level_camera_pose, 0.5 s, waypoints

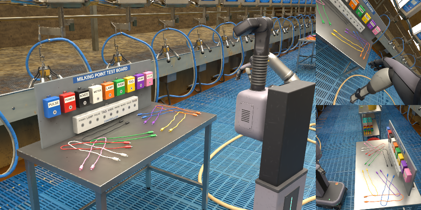R 504 409 1803, 0 100 0, -65 0 76, 81, tips 13 -10 103, 18 89 104, 3 90 105, -11 90 102. Base. Camera 1530, 0 30 95, 100 0 0
R626602701500600500435500576081t500500500i500500500m500500500r500500500 B500500500

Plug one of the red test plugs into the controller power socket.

R626602701500600500435500576063i496500500m501449468r502444473
